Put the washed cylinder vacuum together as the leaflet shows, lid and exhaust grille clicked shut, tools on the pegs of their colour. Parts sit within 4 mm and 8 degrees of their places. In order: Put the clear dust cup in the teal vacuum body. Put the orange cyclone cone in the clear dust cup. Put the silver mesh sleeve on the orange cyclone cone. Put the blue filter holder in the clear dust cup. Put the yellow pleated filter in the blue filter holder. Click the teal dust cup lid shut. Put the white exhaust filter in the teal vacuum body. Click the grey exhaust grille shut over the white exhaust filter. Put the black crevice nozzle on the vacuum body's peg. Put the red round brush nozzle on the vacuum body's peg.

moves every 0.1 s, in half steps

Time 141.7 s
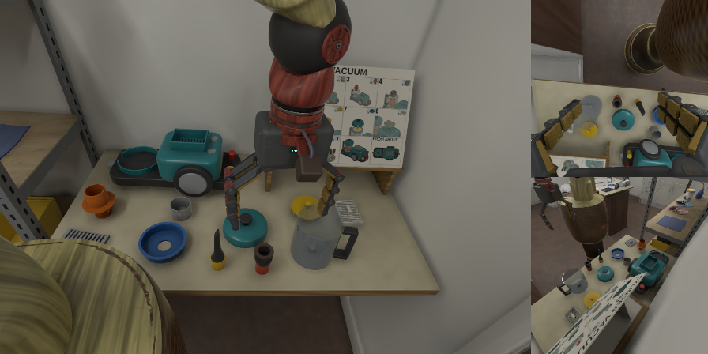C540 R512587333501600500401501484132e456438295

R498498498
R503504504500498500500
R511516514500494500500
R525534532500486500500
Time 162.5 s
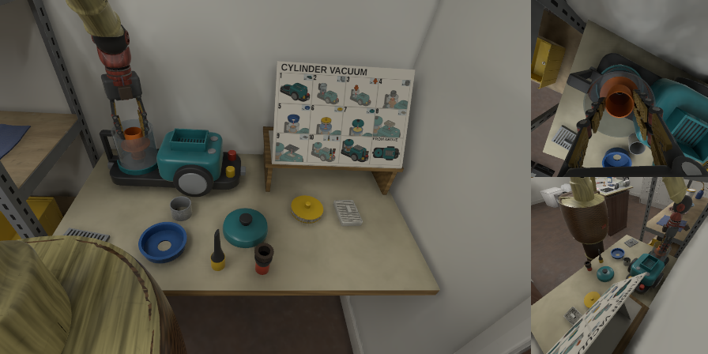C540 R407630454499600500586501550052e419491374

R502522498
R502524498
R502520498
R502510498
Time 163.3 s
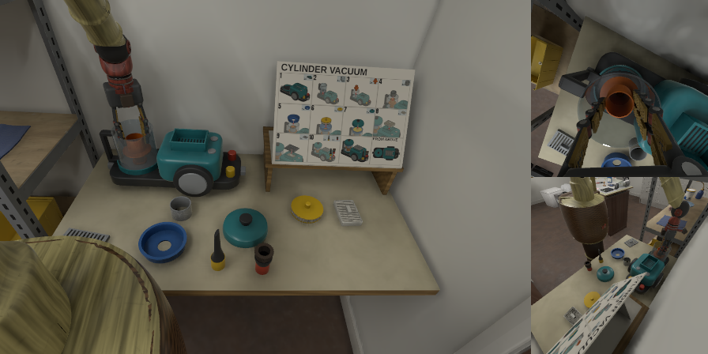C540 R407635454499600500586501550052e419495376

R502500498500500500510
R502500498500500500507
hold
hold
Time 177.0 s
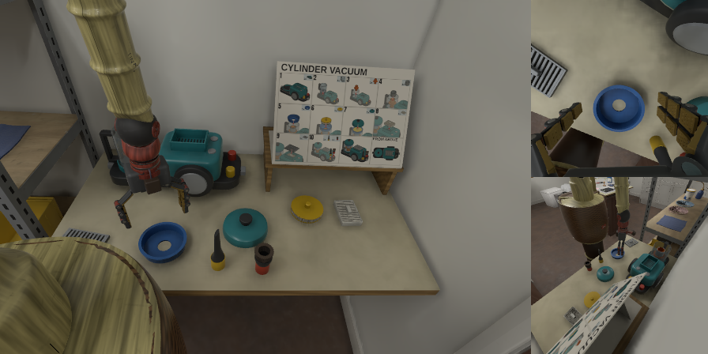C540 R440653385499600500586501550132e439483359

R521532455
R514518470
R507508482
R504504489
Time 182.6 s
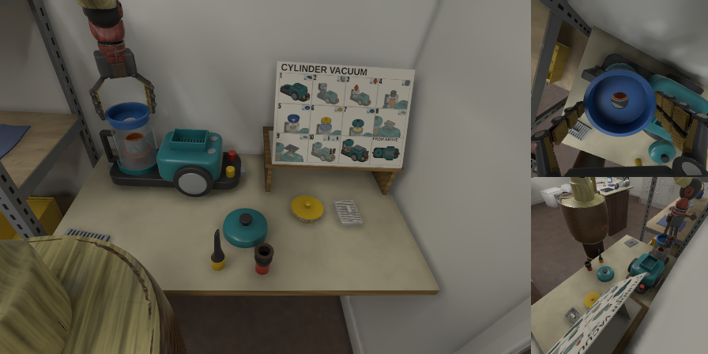C540 R407613453500600498587501550123e420482370

R504512497
R504504497
hold
hold
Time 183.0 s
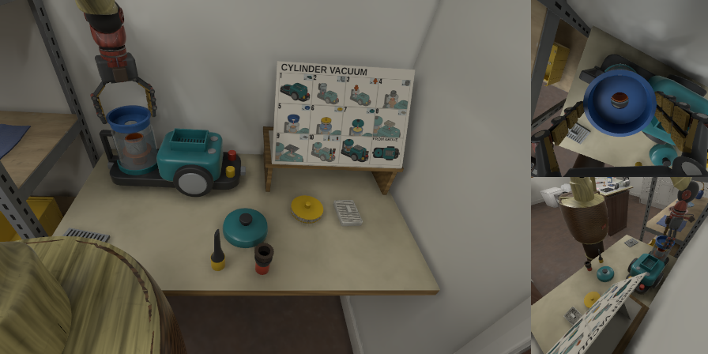C540 R407616454500600500587500550123e420483370

hold
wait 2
R504496497
R504494497
hold
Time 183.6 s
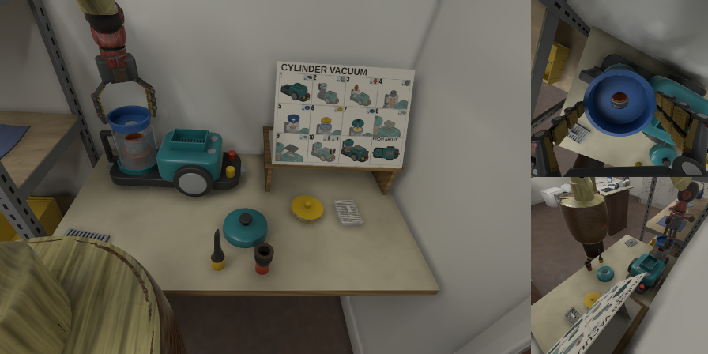C540 R407616454500600500587500550123e420483370

R504496497
hold
hold
R500504498
R500514498
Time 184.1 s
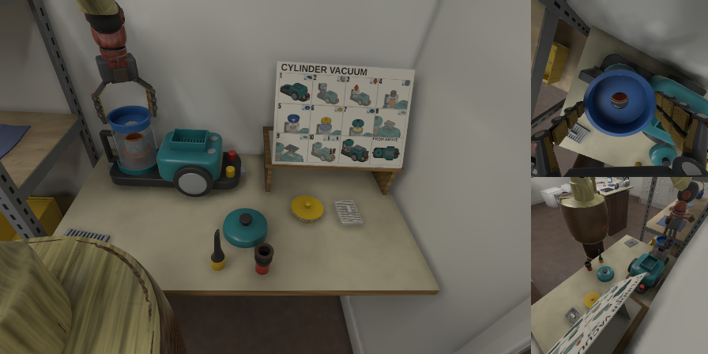C540 R407617453500600500587500550123e420483371

R500520498
R502520498
R502518498
R502520498
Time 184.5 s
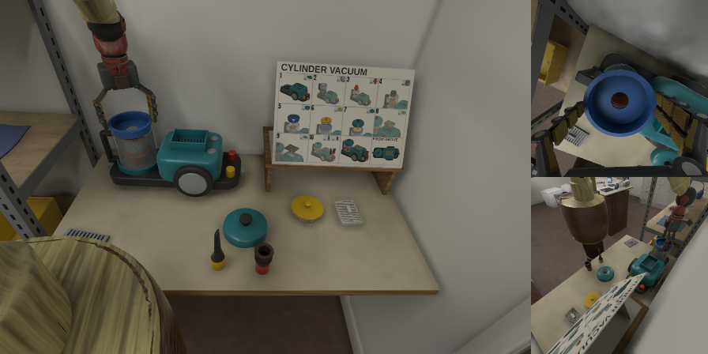C540 R407621453500600499587500550123e419486372

R502522498
R502524498
R502518498
R502510498
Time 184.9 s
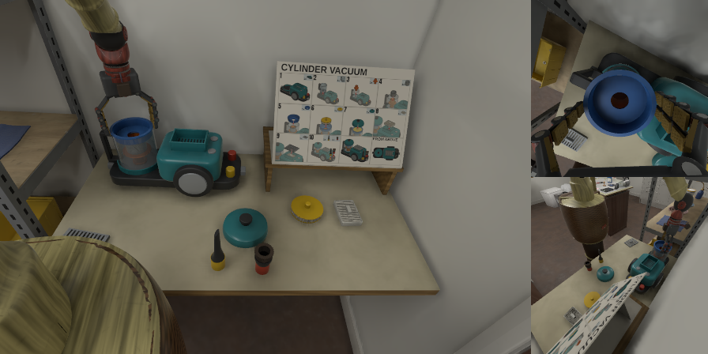C540 R407627453500600499587501550123e419490374

hold
hold
R504500497500500500510
hold
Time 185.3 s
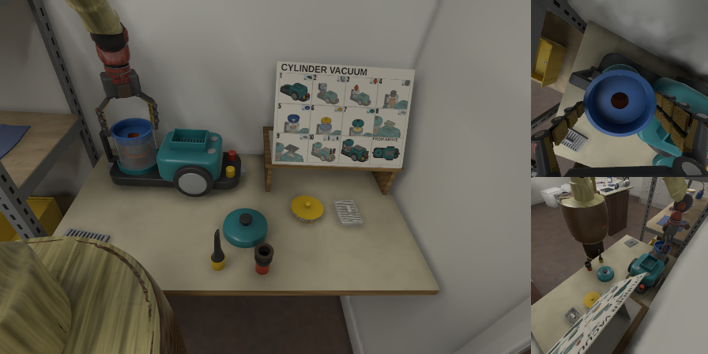C540 R407627453499600499587501550123e419490374

hold
R502500498
R502496500
hold
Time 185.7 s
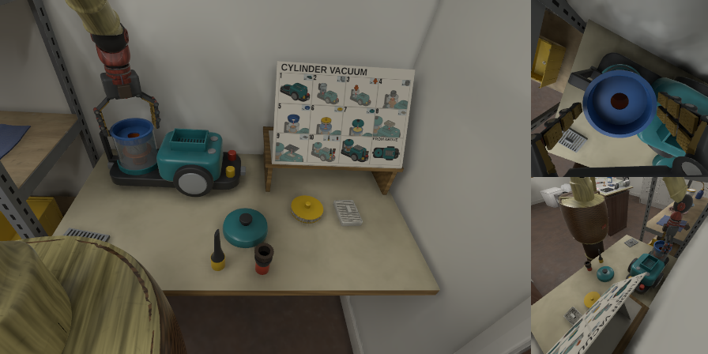C540 R407628453500600499587501550132e419490374

R502484498
R502466498
R502438498
R504408497
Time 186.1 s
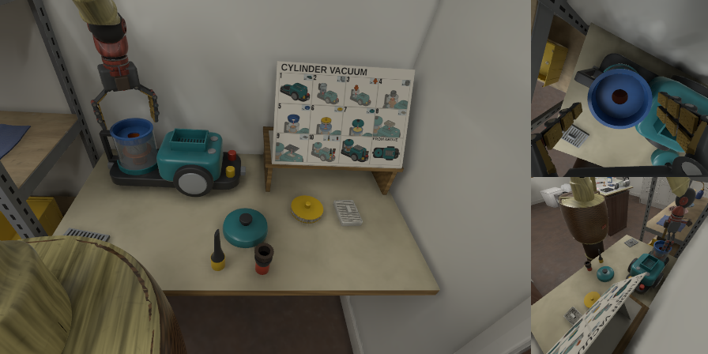C540 R407620453500600500587501550132e419486372

R507388494500498500500
R514384487500496500500
R525394474500494500500
R543408460498490500500
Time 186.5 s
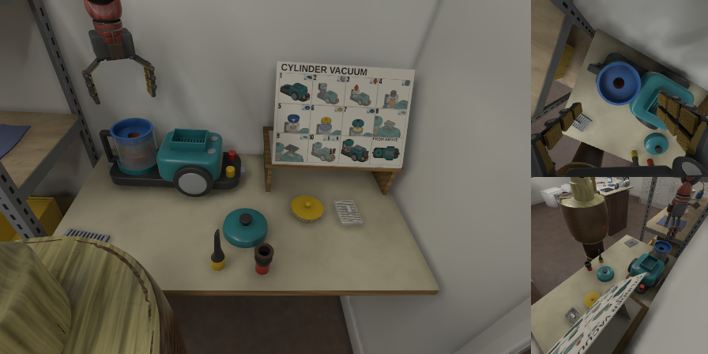C540 R409600451500600501585500552132e422472363

R562438444498486500500
R575478429498482500500
R582514424498480500492
R583532428498480500500
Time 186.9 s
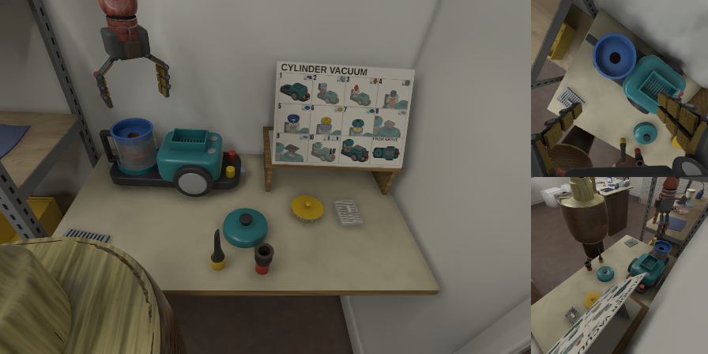C540 R425595436499600500577501564132e429461353

R584538431498480498483
R585540435498480498500
R586542441500480498475
R589544445500480500500
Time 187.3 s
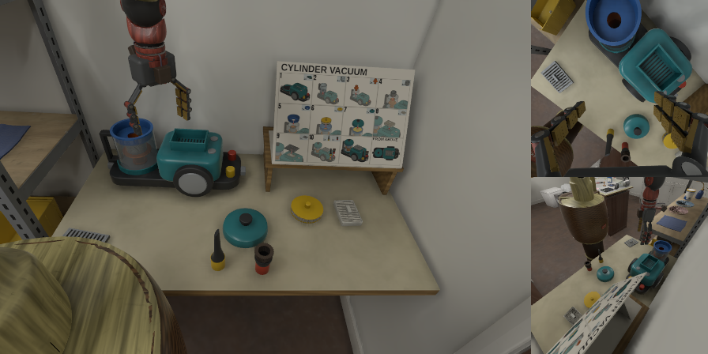C540 R443604423499600500567501574119e437460350

R592542450500480500475
R595542456500480498500
R596544462500480498484
R597544466500480498500
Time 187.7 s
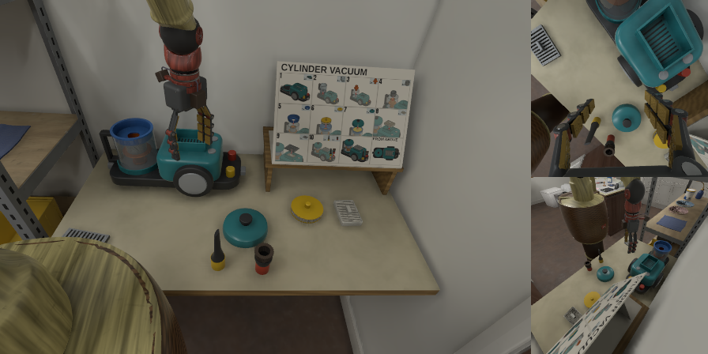C540 R462614415499600499555501584092e447463350

R598544471500480498487
R599544475500480498500
R600544479500478500487
R601542485502478500500
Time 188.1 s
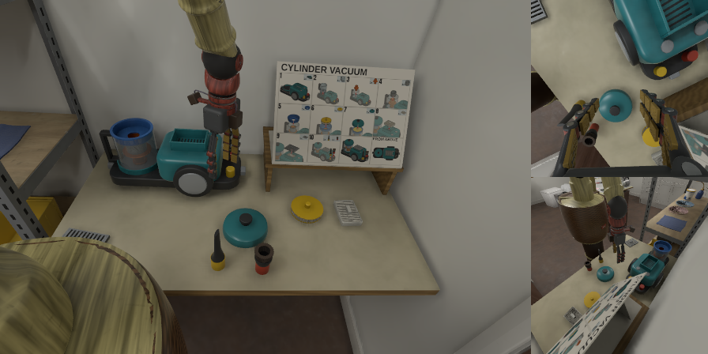C540 R483624410498600499541502591075e460469352

R600542489502480498487
R601544493502480498500
R600542500502480498486
R600542502502480498500
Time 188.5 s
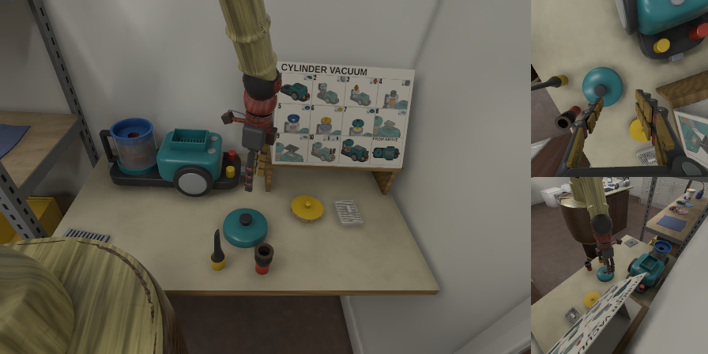C540 R502632409498600499529501596062e473479355

R601540505502480498486
R602540507502480498500
R602540511502480498487
R601542514502480498500
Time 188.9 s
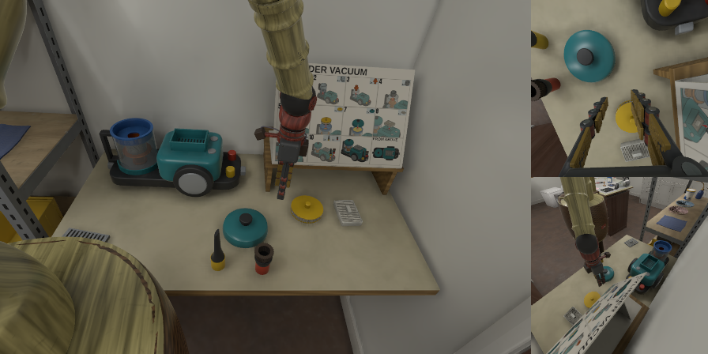C540 R526643411499600499513501599042e487491357

R595538517502482498500
R587534517502484498500
R570524514502486498500
R551516512502490498500
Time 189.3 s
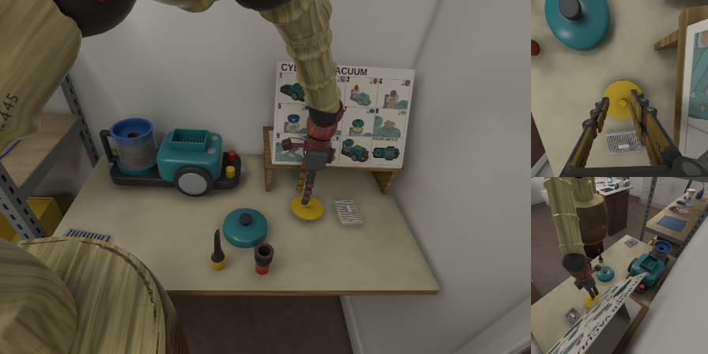C540 R544650414499600499502501600040e497504358

R532508508502494498500
R517504505502496498500
R506500501
hold
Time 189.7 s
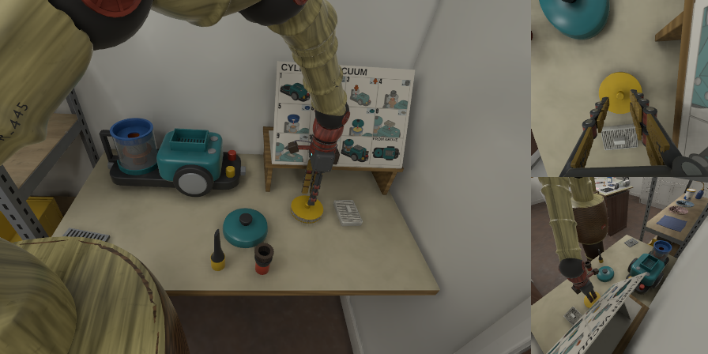C540 R547652415499600499500501600040e499508358

hold
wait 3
R498496498
R494496499
hold
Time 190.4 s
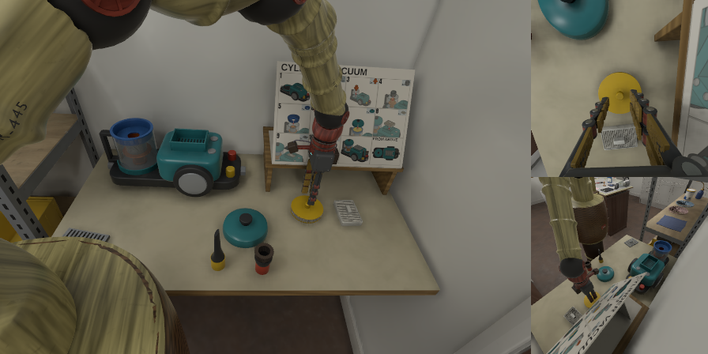C540 R547652416500600499500501600040e499508358

hold
hold
R500512498
R500528498500500500460
R500538498
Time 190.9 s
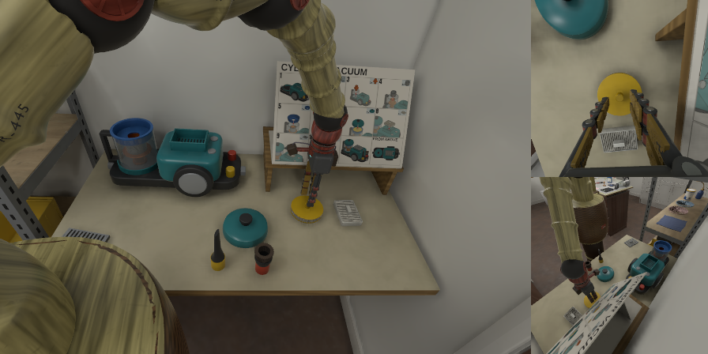C540 R547655416500600499500501600040e499511359

R500534500
R498522498
R498510498
hold
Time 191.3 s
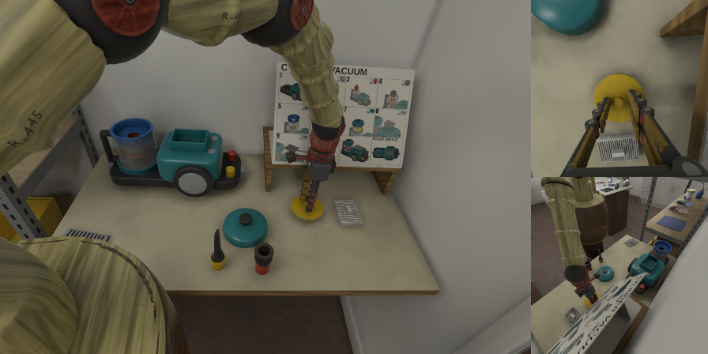C540 R547660416500600499500501600031e500515360

hold
hold
hold
hold
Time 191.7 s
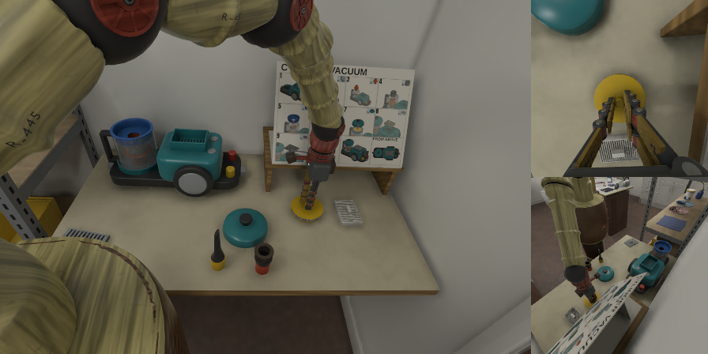C540 R547661416500600499500501600016e500516360

hold
R497476496
R491454494
R463432489
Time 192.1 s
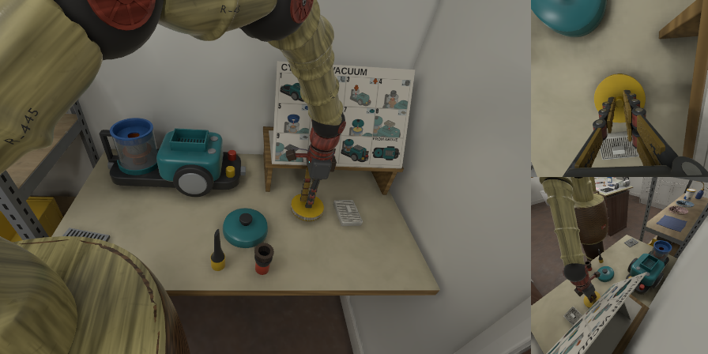C540 R547658416500600500500500600016e499512359

R431428482
R407436476
R399450474498500500500
R393460475
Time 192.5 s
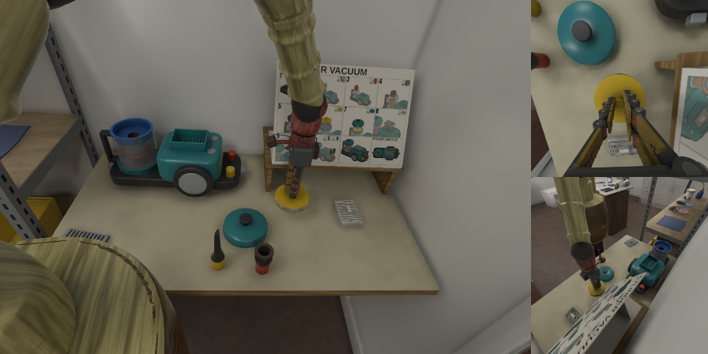C540 R530645412501600500500500600016e489495357

R392460480
R392460482
R391460486
R390458492
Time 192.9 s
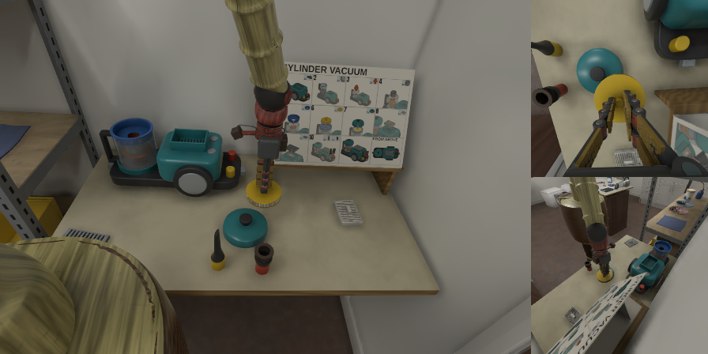C540 R507637409501600500500500600016e476482356

R389458497
R390458502
R391458506
R392458512
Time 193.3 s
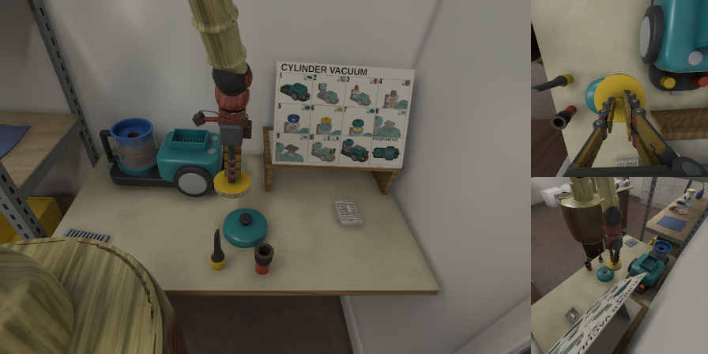C540 R485629409501600500500500600016e462473354

R393456516
R395456524
R395456528
R395456536
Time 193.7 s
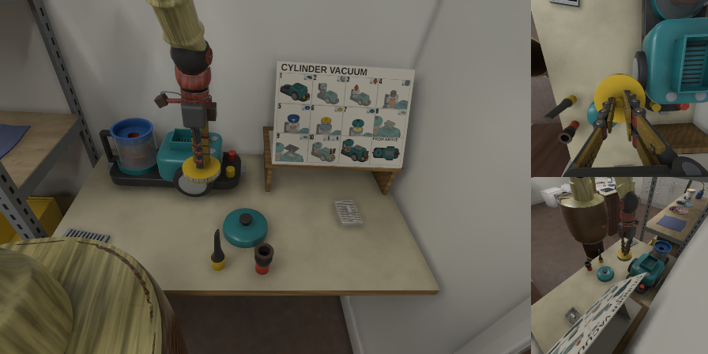C540 R463621414501600500500500600016e449467353

R398458540
R400458547
R402458551
R406456556
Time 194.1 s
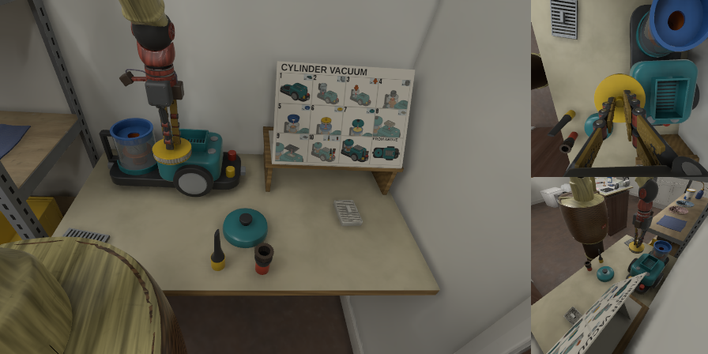C540 R445614422501600499500501600016e438465354

R410458560
R413460563
R414462567
R417464570
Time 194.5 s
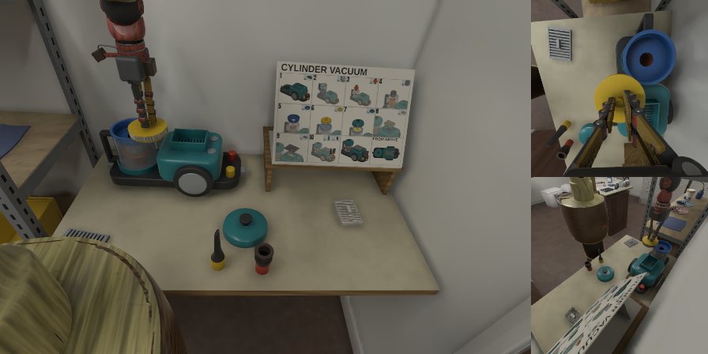C540 R426606435500600499500501600016e429467358

R421470572
R430492566
R440516555
R462532534
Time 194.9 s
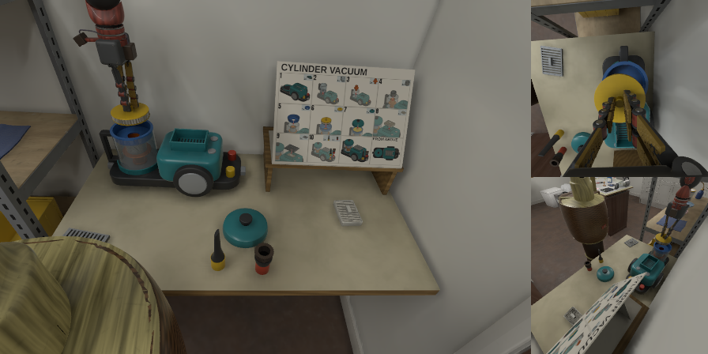C540 R410603450500600499500501600016e421475366

R485534515
R498524502
R504512497
hold
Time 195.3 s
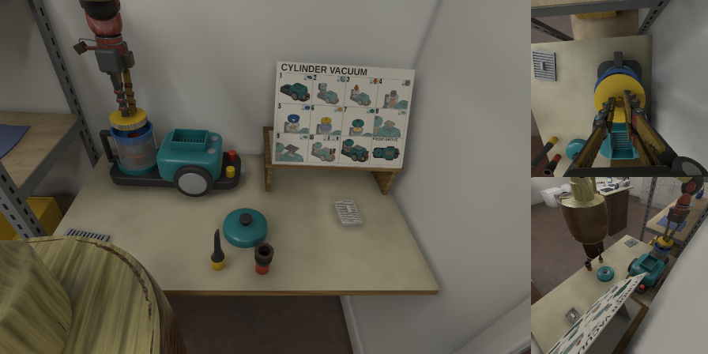C540 R406609454500600499500501600016e420479368

hold
hold
hold
hold
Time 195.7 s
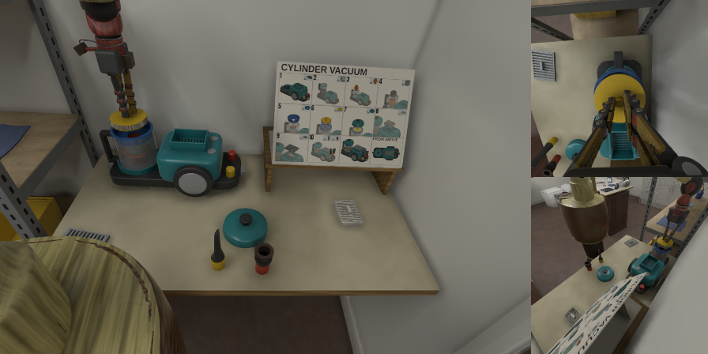C540 R406610454500600500500500600016e420479368

R504496499
R508496498
hold
R504498497
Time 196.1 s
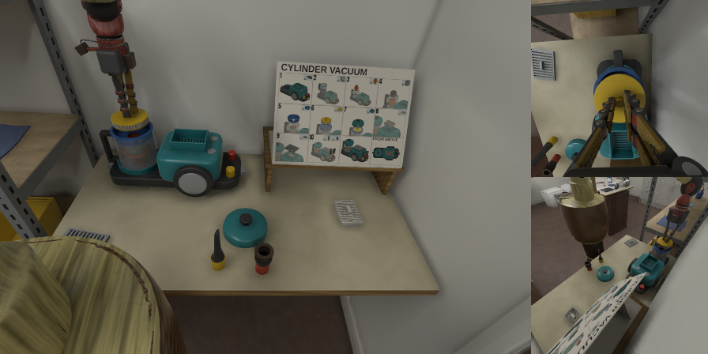C540 R407610454500600500500500600016e420479368

hold
hold
R501504496
R499514494
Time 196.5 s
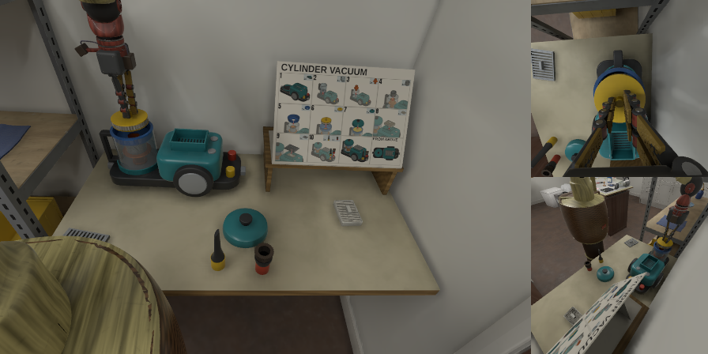C540 R407611454500600500500500600016e420480369

R499520494
R502520498
R502518498
R504520497
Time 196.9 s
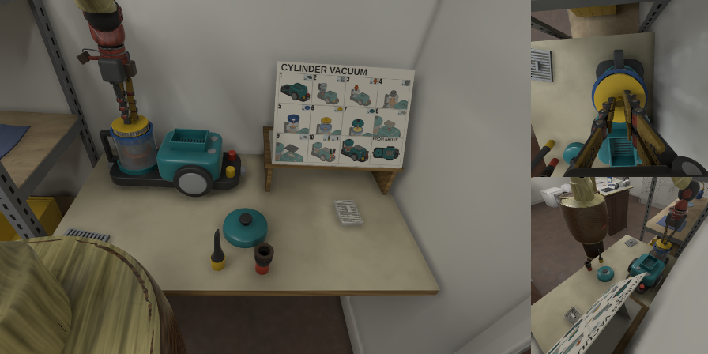C540 R407616453500600499500501600016e419482370

R502522498
R504524497
R502518498
R502510498
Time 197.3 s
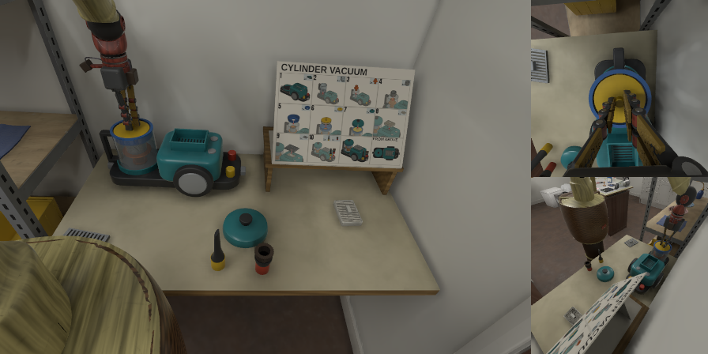C540 R407621453500600499500501600016e419486372

hold
hold
R502498498500500500512
hold
hold
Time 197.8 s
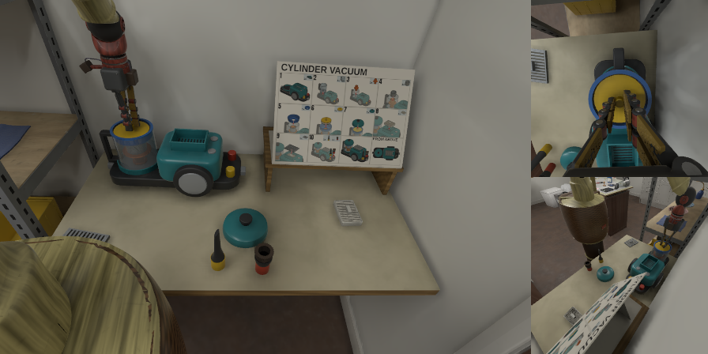C540 R407621453500600500500500600016e419486372

hold
hold
hold
R504492497
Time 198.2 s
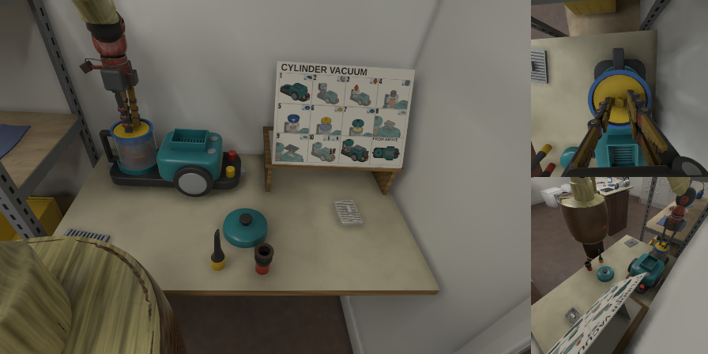C540 R407621453500600500500500600028e419486372

R504478497
R504456497500500500503
R509428494
R521414485500500500507
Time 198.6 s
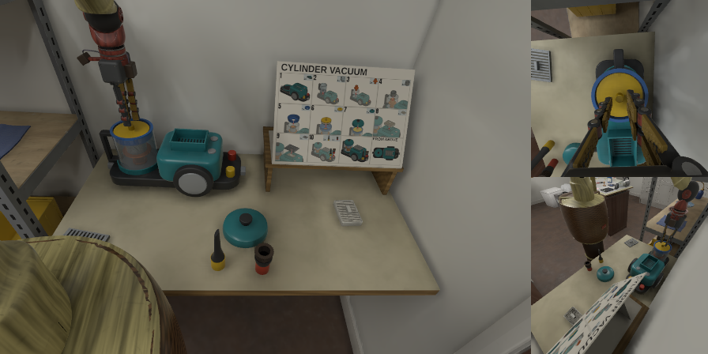C540 R407614453500600500500500600028e420481369

R551442469
R578484451498500500510
R592520442
R593530444498500500505
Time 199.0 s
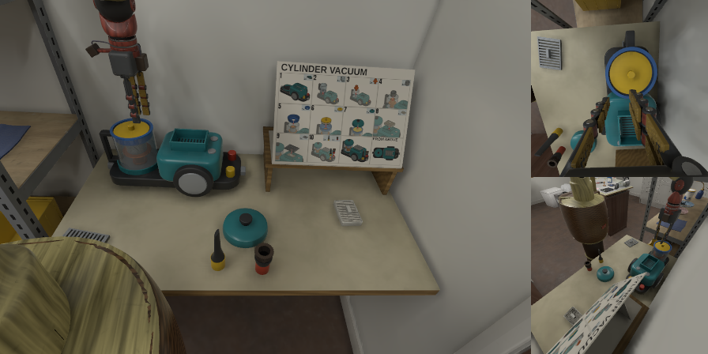C540 R420608445500600500500500600038e427472363

R590536442
R590534442500500498503
R588532443
R588534441500500498504
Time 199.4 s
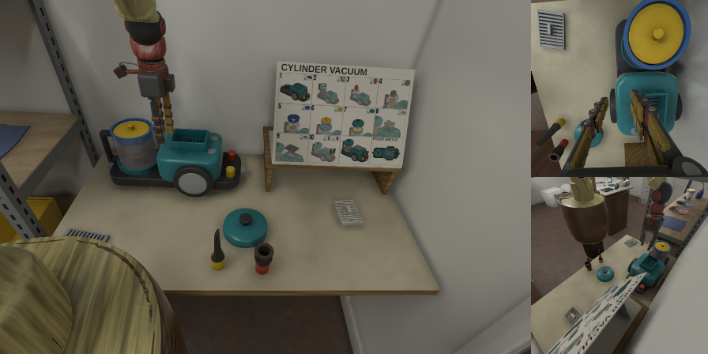C540 R439616433500600499500501600044e436471360

R588534443
R588536443500500500504
R589534445
R588534443500500498503
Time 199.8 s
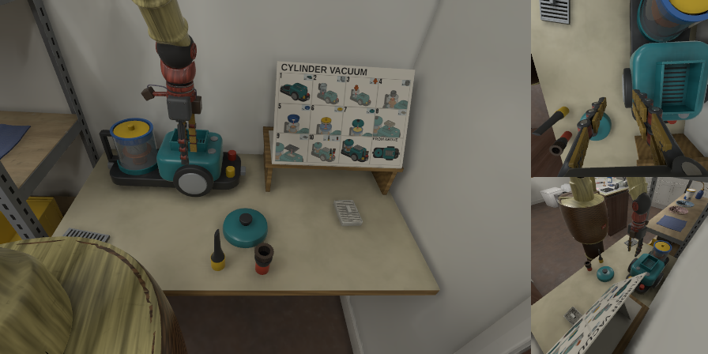C540 R457624421499600500500500600051e447472358

R586534443
R586534441500500498503
R586534443
R586534443500500498504
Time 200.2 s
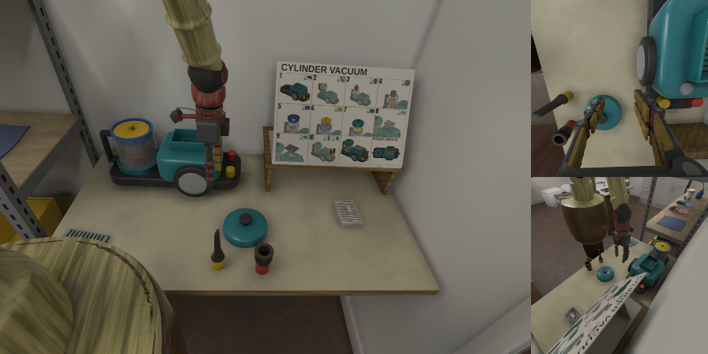C540 R476632410499600499500501600057e458474356

R586536443
R584536444
R573538450
R559540459
